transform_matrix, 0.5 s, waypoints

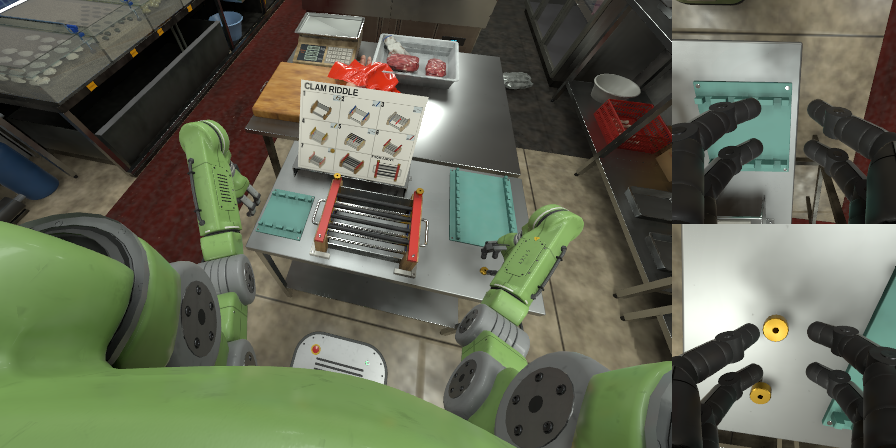R 485 -407 48, 1 0 -100, 97 25 1, 36, tips 18 -26 147, 18 26 147, -18 26 147, -18 -26 147. L 443 384 167, 0 0 -100, 1 100 0, 34, tips 18 25 147, 18 -25 146, -18 -25 147, -18 25 147. Base. Head 13 60. Camera 98 14 787, 49 11 -87, 23 -97 0
right matrix: -0.254 0.967 0.006 0.485 0.967 0.254 0.005 -0.407 0.003 0.007 -1.000 0.048; gripper: 0.036; thumb: 0.018 -0.026 0.147; index: 0.018 0.026 0.147; middle: -0.018 0.026 0.147; ring: -0.018 -0.026 0.147
left matrix: -1.000 0.012 0.000 0.443 0.012 1.000 0.000 0.384 0.000 0.000 -1.000 0.167; gripper: 0.034; thumb: 0.018 0.025 0.147; index: 0.018 -0.025 0.146; middle: -0.018 -0.025 0.147; ring: -0.018 0.025 0.147
base: 0.000 0.000 0.000
head: 0.228 1.045

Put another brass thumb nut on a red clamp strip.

right matrix: -0.254 0.967 0.006 0.479 0.967 0.254 -0.002 -0.420 -0.004 0.005 -1.000 0.043
left matrix: -1.000 0.012 0.001 0.443 0.012 1.000 0.000 0.385 -0.001 0.000 -1.000 0.167; gripper: 0.035; index: 0.018 -0.026 0.146; ring: -0.018 0.026 0.147
head: 0.226 1.042
